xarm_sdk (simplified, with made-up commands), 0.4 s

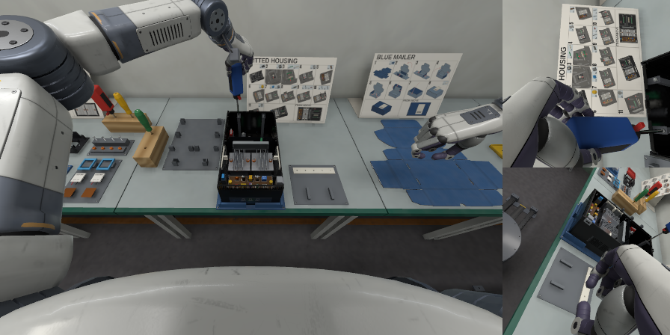R 390 -430 276, 0 0 -100, 8 100 0, 9, tips 17 30 107, 18 64 108, 6 44 74, -10 40 66, -21 39 60. L 740 49 318, 35 24 -91, -55 84 1, 36, tips 10 -19 124, 21 -69 125, 5 -70 125, -12 -71 122, -28 -67 109. Base. Head 0 54. Camera 124 0 609, 58 0 -81, 0 -100 0
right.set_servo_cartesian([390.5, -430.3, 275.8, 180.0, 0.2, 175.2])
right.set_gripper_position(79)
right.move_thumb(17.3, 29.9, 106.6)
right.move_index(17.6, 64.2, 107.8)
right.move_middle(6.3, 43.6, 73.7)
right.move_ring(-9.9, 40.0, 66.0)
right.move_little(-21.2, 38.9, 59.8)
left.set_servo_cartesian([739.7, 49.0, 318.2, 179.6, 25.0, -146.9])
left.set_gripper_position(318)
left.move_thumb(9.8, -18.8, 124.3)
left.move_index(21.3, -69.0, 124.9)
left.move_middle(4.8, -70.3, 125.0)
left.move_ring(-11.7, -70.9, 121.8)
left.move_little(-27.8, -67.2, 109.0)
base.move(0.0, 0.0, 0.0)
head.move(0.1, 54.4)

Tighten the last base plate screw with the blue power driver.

right.set_servo_cartesian([389.7, -430.1, 276.0, 180.0, 0.2, 175.2])
right.set_gripper_position(82)
right.move_index(17.2, 64.1, 107.6)
right.move_middle(6.3, 43.2, 73.6)
right.move_ring(-9.9, 40.0, 66.2)
right.move_little(-20.9, 39.0, 59.8)
left.set_servo_cartesian([738.2, 49.2, 322.6, 178.9, 25.0, -147.4])
left.set_gripper_position(182)
left.move_thumb(10.0, -55.9, 112.3)
left.move_index(21.0, -51.6, 120.1)
left.move_middle(5.3, -59.6, 121.3)
left.move_ring(-12.1, -65.7, 120.5)
left.move_little(-27.8, -65.2, 109.0)
head.move(0.0, 54.3)
